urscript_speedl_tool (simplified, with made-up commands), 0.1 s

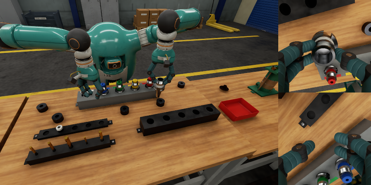R -190 390 458, 1 100 1, -90 0 44, 29, tips 0 -24 145, 12 23 146, -12 23 146. L 103 335 501, 1 100 0, -100 1 4, 25, tips 0 21 145, 12 -21 146, -12 -21 147. Base. Camera 549, 2 63 78, 100 -3 0

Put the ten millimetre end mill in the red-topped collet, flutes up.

right: speedl(in_tool([0.137, 0.007, 0.007, 0.00, 0.00, 0.00]), a=5)
right: rq_move(197)
right: set_thumb([0.000, 0.000, 0.000])
right: set_index([0.000, 0.000, 0.000])
right: set_middle([0.000, 0.000, 0.000])
left: speedl(in_tool([-0.019, 0.220, -0.050, -0.03, -0.05, 0.57]), a=5)
left: rq_move(234)
left: set_thumb([0.000, 0.000, 0.000])
left: set_index([0.000, 0.000, 0.000])
left: set_middle([0.000, 0.000, 0.000])
set_base([0.000, 0.000, 0.00])
